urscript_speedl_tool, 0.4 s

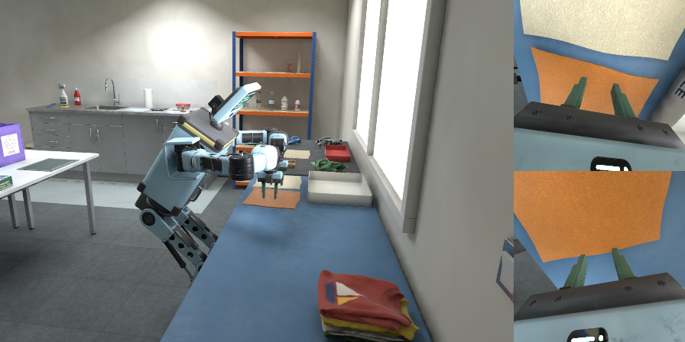R 71 608 1729, 0 100 -1, 98 0 -21, 45. L 114 610 1949, 1 100 0, 98 -1 -20, 45. Base. Camera 662, 0 27 96, 100 -2 0

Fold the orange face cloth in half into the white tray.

speedl(in_tool([0.003, 0.000, 0.016, 0.00, 0.00, 0.00]), a=5) # right
rq_move(151) # right
speedl(in_tool([0.000, 0.002, 0.016, 0.00, 0.00, 0.00]), a=5) # left
rq_move(150) # left
set_base([0.000, 0.000, 0.000])
